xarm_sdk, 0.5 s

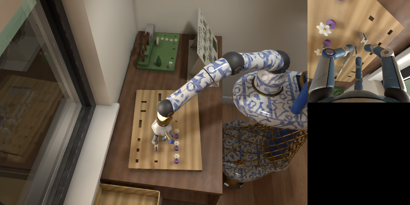R 594 356 111, 15 0 -99, 99 8 14, 33, tips 0 -25 147, 21 12 147, -21 12 147. Base. Camera 485 1036 1299, 11 -60 -79, -99 -13 -4
arm.set_servo_cartesian([593.8, 355.7, 111.3, 171.7, 0.4, 94.4])
arm.set_gripper_position(198)
arm.move_thumb(0.0, -24.7, 146.9)
arm.move_index(21.2, 12.0, 147.0)
arm.move_middle(-21.4, 12.3, 146.6)
base.move(0.0, 0.0, 0.0)

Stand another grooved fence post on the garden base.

arm.set_servo_cartesian([594.9, 378.4, 100.7, 171.4, 0.1, 94.7])
arm.set_gripper_position(201)
arm.move_thumb(0.0, -25.1, 146.9)
arm.move_index(20.8, 11.4, 146.9)
arm.move_middle(-20.9, 12.1, 146.6)
base.move(0.0, 0.2, 0.0)
